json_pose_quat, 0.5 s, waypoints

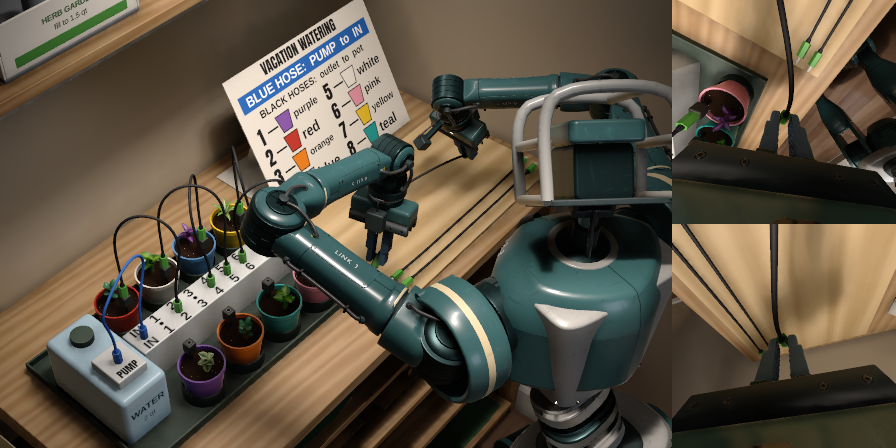R 556 -250 97, 9 -41 -91, 98 21 0, 14. L 390 97 128, -9 17 -98, -87 -50 0, 14. Base. Camera -671 911 1488, 60 -41 -69, -56 -83 1
{"right": {"position": [0.556, -0.250, 0.097], "rotation": [0.168, 0.615, 0.759, -0.134], "gripper": 0.014}, "left": {"position": [0.390, 0.097, 0.128], "rotation": [0.050, -0.861, 0.498, 0.083], "gripper": 0.014}, "base": [0.000, 0.000, 0.000]}

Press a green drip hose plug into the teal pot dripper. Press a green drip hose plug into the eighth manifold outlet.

{"right": {"position": [0.555, -0.134, 0.119], "rotation": [0.042, 0.648, 0.760, -0.029], "gripper": 0.000}, "left": {"position": [0.377, 0.174, 0.176], "rotation": [-0.058, -0.905, 0.401, -0.132], "gripper": 0.000}, "base": [0.000, 0.000, 0.001]}
